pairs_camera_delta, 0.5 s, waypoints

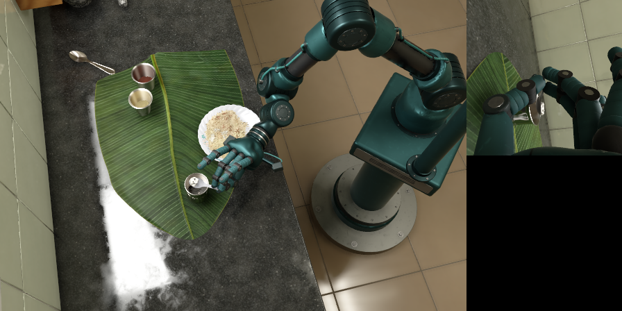R -32 75 1280, -60 74 -30, -20 -50 -84, 0, tips 0 -9 143, 35 77 145, 12 6 146, -12 5 146, -35 78 145. Camera 2195, 2 -43 -90

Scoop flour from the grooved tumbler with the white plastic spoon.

position x=+1 y=-1 z=-2 rotation rx=+0.4 ry=-1.6 rz=+0.7 thumb thumb_x=+0 thumb_y=+20 thumb_z=-11 index index_x=+0 index_y=+0 index_z=+0 middle middle_x=+0 middle_y=-16 middle_z=-8 ring ring_x=+0 ring_y=-17 ring_z=-9 little little_x=+0 little_y=+0 little_z=+0
